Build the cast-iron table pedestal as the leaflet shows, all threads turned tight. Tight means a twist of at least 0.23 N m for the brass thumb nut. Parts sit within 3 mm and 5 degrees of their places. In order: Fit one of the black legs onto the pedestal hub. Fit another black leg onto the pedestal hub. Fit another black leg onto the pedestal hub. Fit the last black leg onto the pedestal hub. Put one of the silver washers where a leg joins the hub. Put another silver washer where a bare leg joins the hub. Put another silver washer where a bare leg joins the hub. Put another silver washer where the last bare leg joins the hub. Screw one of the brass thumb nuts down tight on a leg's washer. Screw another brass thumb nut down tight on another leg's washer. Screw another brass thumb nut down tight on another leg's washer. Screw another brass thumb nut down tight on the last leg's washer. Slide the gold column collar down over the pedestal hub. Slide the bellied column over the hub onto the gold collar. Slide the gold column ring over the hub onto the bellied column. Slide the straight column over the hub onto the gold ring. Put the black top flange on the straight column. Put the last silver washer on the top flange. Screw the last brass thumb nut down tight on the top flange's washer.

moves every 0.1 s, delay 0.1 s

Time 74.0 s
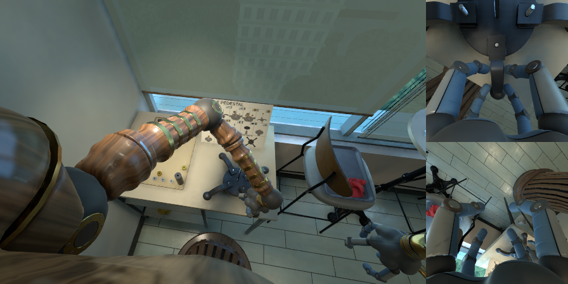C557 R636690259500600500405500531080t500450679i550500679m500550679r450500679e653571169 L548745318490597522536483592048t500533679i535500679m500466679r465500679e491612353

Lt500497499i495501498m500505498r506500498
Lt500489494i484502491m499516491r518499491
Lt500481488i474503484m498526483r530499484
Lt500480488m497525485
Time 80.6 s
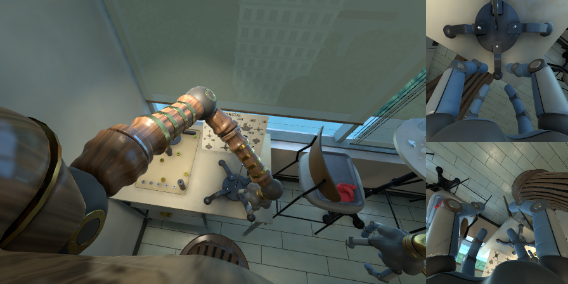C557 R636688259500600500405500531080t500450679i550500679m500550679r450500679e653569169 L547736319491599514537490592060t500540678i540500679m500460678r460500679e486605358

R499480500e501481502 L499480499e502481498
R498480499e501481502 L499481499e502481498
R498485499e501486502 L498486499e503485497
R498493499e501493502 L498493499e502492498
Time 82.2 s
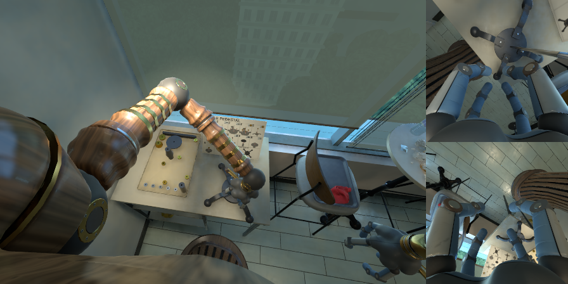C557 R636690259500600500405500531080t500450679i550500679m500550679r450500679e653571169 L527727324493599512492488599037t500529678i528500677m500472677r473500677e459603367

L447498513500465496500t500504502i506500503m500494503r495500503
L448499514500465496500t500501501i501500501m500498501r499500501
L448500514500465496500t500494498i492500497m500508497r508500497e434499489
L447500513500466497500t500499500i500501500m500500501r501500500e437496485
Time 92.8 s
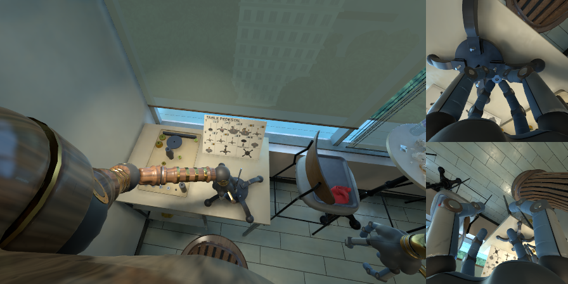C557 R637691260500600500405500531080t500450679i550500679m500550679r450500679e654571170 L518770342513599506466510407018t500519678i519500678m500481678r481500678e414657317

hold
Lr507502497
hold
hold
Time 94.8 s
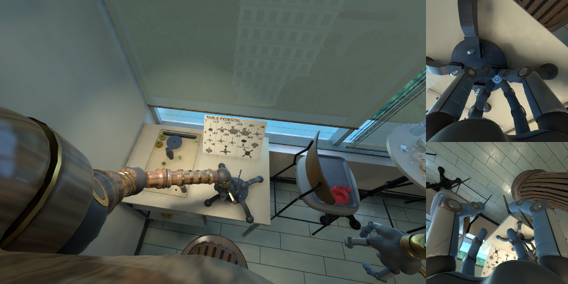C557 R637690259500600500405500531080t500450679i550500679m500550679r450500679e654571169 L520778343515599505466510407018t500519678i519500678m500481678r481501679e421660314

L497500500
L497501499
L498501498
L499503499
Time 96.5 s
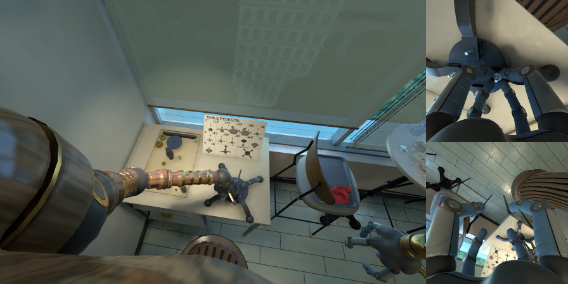C557 R637690260500600500405500531080t500450679i550500679m500550679r450500679e654571169 L520780343515599505466510407026t500522677i523500678m501477678r478501678e422660314

Lt500507502r493499502
L497494499
L494482497t500502501r497500501
L484472495500499499500t500496499i496500499m499504499r505500498
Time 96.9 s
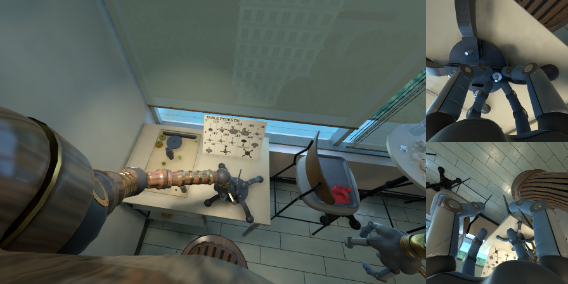C557 R637691260500600500405500531080t500450679i550500679m500550679r450500679e654571169 L519779343514599505466510407036t500530679i527500679m501474678r471500679e421660314

L467469492500498500500t500492497i492500496m499508496r511500495e459485505
L452470493499495500500t500499500i500499500m499500500r501500500
L443473499497490501500t500501501i504500502m500496502r498500502
L439477505496487502500
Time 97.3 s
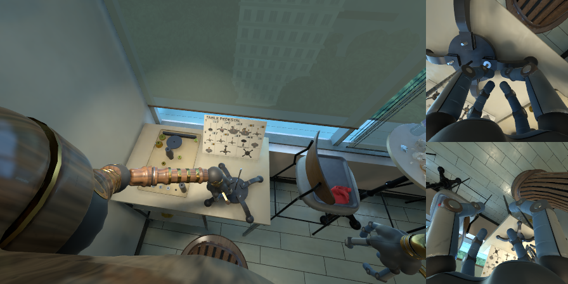C557 R637690259500600500405500531080t500450679i550500679m500550679r450500679e654571169 L507766340515599506469511405026t500525677i522500676m500479676r477500676e403654314

L437481509496486502500
L436485510497485502500i501500500
L435488510497484502500
L435492509497484502500
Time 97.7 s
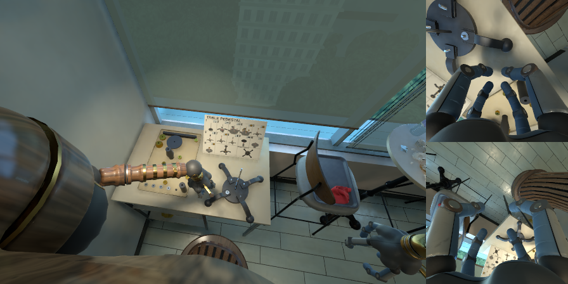C557 R637690260500600500405500531080t500450679i550500679m500550679r450500679e654571169 L480758344512599505490506401033t500527679i527500679m500474679r473500679e383645309

L434496510497485503500e467479484
L434499510497485503500e471480484
L435501510497485502500e475482481
L436504510498484502500e479485481
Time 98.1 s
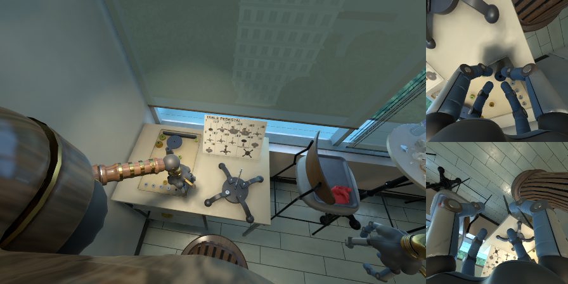C557 R637690260500600500405500531080t500450679i550500679m500550679r450500679e654571169 L452755348507600503514502401033t500527679i527500679m500474679r473500679e367635300

L435507510498484503500
L437512509498485502500
L438517509499486502500
L442523508499486503500
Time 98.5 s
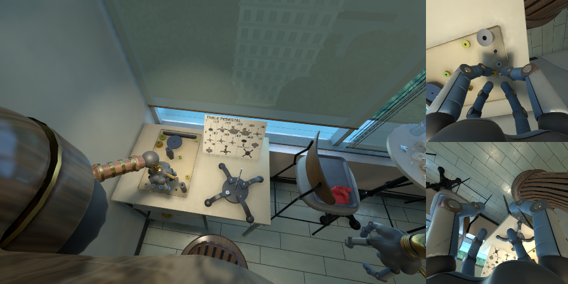C557 R638690260500600500405500531080t500450679i550500679m500550679r450500679e655571169 L424759353504600501537499407033t500527679i527500679m500474679r473500679e360630292

L448529507499487503500e504506496
L461532506500491502500e508510501
L476530503500495501500e511513503
L489522501500497501500e510511502
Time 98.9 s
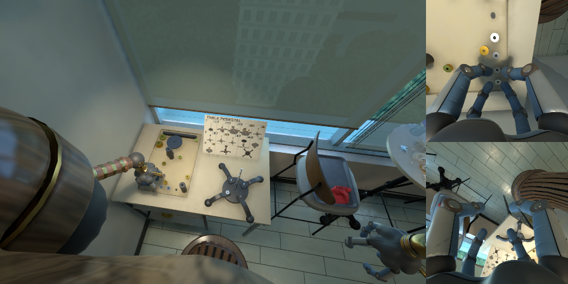C557 R638690260500600500405500531080t500450679i550500679m500550679r450500679e655571170 L402771357501600500553499415033t500527679i527500679m500474679r473500679e361632289

L497509499e505505501
L499501499
hold
hold
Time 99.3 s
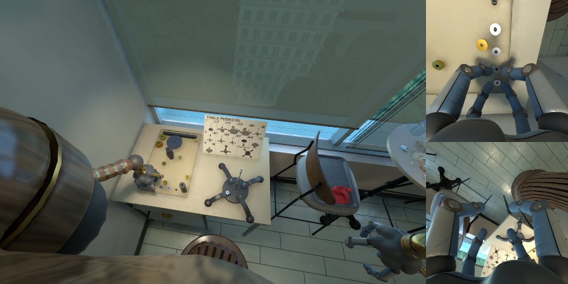C557 R638690260500600500405500531080t500450679i550500679m500550679r450500679e655571169 L398777357500600499556499417033t500527679i527500679m500474679r473500679e363635290

L500511499501500500500
L499522499
L499525499
L499522500501500501500
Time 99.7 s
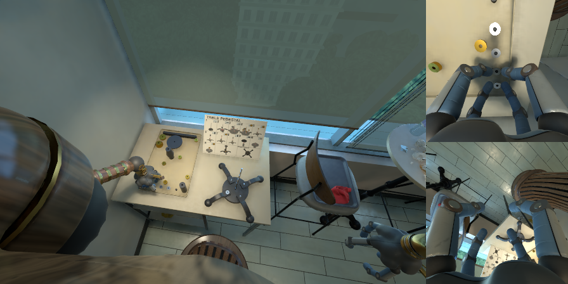C557 R638690260500600500405500531080t500450679i550500679m500550679r450500679e655571170 L399782357500600500556500417033t500527679i527500679m500474679r473500679e366638291

L500517499
L500511499
L498505499
hold
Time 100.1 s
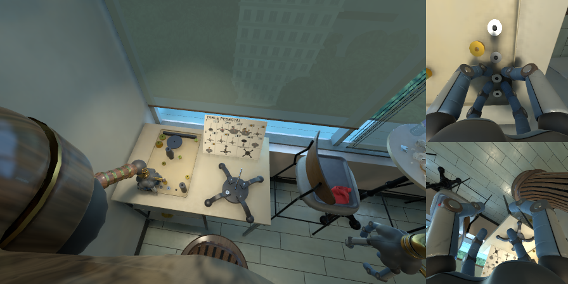C557 R637690260500600500405500531080t500450679i550500679m500550679r450500679e655571169 L398790357499600501556501417033t500527679i527500679m500474679r473500679e371642292

hold
hold
Lt500497500i497500500m500503500r503500500
Lt500495500i495500500m500505500r506500500
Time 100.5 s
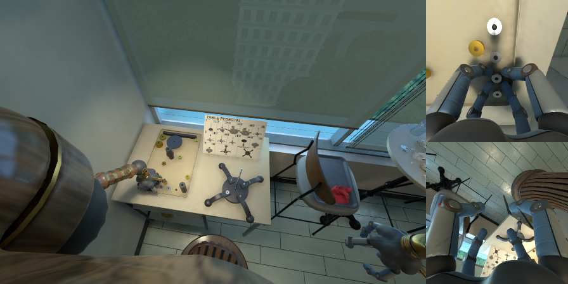C557 R638690260500600500405500531080t500450679i550500679m500550679r450500679e655571169 L398790357499600501556501417033t500527679i527500679m500474679r473500679e372643292

L500500499t500495500m500506500
Lt500495500i495500500m500506500r506500500
Lt500495500i495500500m500506500r506500500
Lt500497500i495500500m500501499r506500499
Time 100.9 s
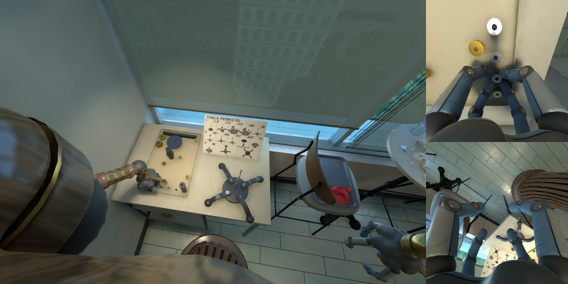C557 R638690260500600500405500531080t500450679i550500679m500550679r450500679e655571169 L398790357499600501556501417022t500521679i522500679m500480680r479500680e372643292

Lt500498499i498500499m500503498r503500498
L500501500t500496497i494500496m500508496r507500496
Lt500493496i490500494m501513494r511500494
Lm501512495r510500495
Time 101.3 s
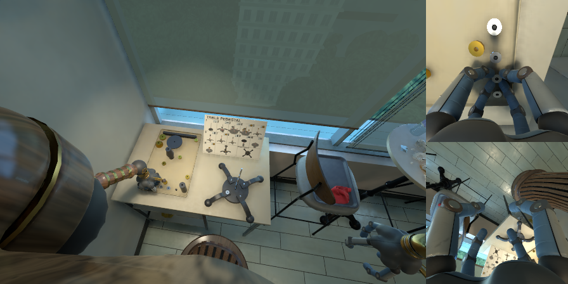C557 R638690260500600500405500531080t500450679i550500679m500550679r450500679e655571169 L398790357499600501556501417019t500520679i520500679m499481679r481500679e372643292

Lm501510495
hold
L499498499
L499492499
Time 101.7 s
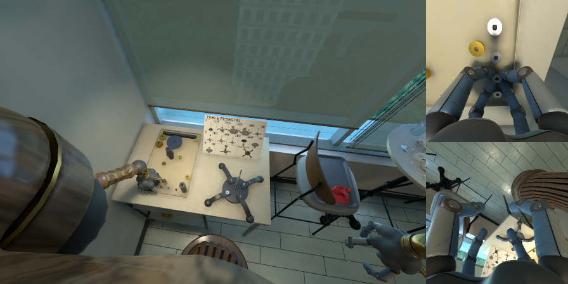C557 R638690260500600500405500531080t500450679i550500679m500550679r450500679e655571169 L398790357499600501556501417018t500520679i520500679m499482679r482501679e372643292

L500485500e491490500
L507479505500499499500e490489504
L516477512499498499500e496493507
L532482522498495499500e509503516
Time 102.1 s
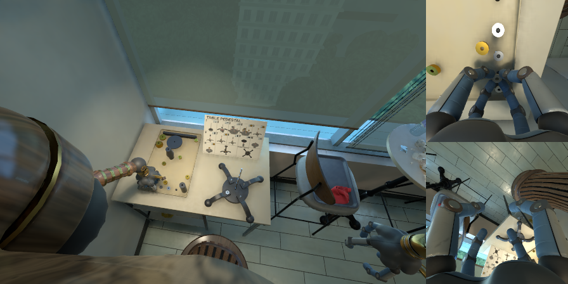C557 R638690260500600500405500531080t500450679i550500679m500550679r450500679e655571169 L401783359500600501557501418018t500520679i520500679m499482679r482501679e368639292

L545487530498493500500e521509526
L554490531498492500500t500493497i491501496m502510496r509498496e527512530
L556490529498492499500e530512529
L557490526498492499500e532511527
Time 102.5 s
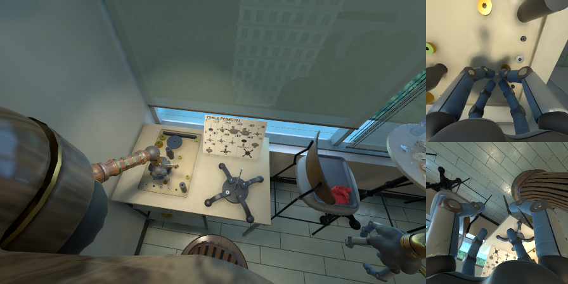C557 R638690260500600500405500531080t500450679i550500679m500550679r450500679e655571169 L421778371501600497565497424018t500519679i520500679m499481680r482500679e376642302

L558489522499491500500e533510526
L560489517499491500500e534510524
L560489514498491499500e535509524
L561489511498491499500e536508523
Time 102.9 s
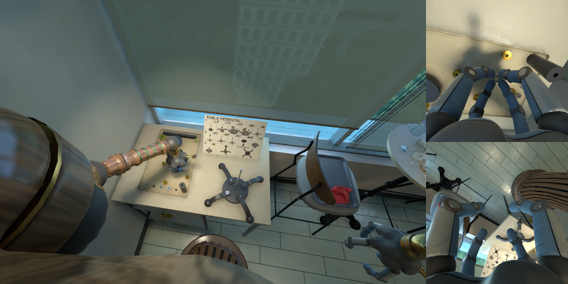C557 R637690259500600500405500531080t500450679i550500679m500550679r450500679e654571169 L447773380502600494575495434018t500519679i520500679m500481680r482500679e390647313

L562489509499491499500e537506521
L562489506499492500500e539505520
L561489504498492500500m502511494e540504520
L562489499498491499500e540503518
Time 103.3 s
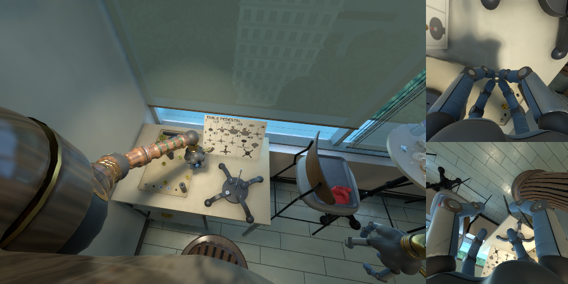C557 R637690259500600500405500531080t500450679i550500679m500550679r450500679e654571169 L475768384503600491583492445018t500519679i520500679m500481680r482500679e406650323

L562489495498491499500e539501515
L561489490499492499500e538502512
L559490484499492500500e536503508
L555494478498493500500e534502505
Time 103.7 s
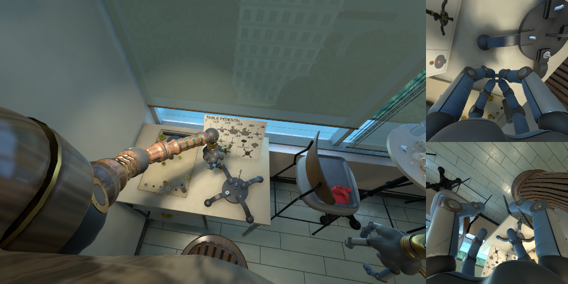C557 R637690259500600500405500531080t500450679i550500679m500550679r450500679e654571168 L502764381505599488590491457018t500519679i520500679m500482680r482500679e423650329

L550500473498494499500e532504501
L540508470499495499500e527506495
L530515469500497499500e523508491
L519517474e517507491
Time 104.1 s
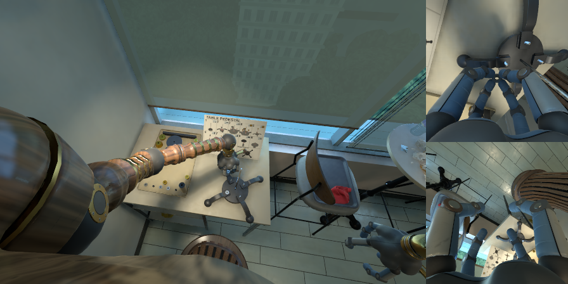C557 R637690259500600500405500531080t500450679i550500679m500550679r450500679e653571169 L523766369505599486593490465018t500519679i520500679m500482680r482500679e436652330

L509514481
L503507490
L499502497
hold
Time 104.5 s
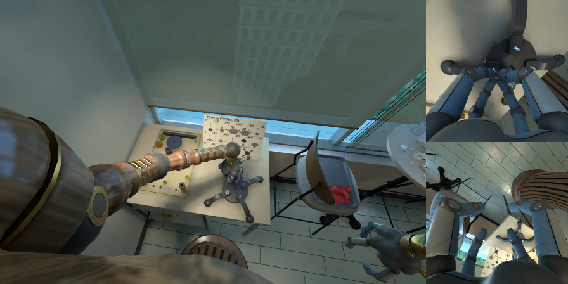C557 R637690259500600500405500531080t500450679i550500679m500550679r450500679e654571169 L527771363506599486593490465018t500519679i520500679m500482680r482500679e441655327

Li491501495m500510494r508500495
hold
hold
hold
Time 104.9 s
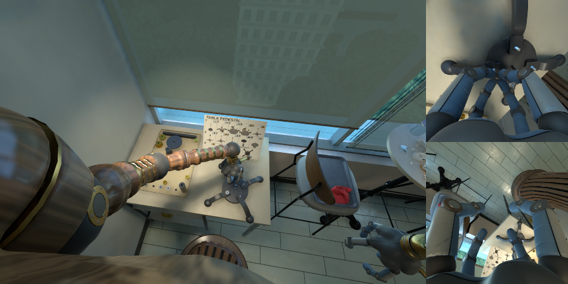C557 R637690259500600500405500531080t500450679i550500679m500550679r450500679e654571169 L527771363506599486593489465018t500519679i520500678m500482679r482500679e441655326

L498498499
hold
hold
hold
L498507500
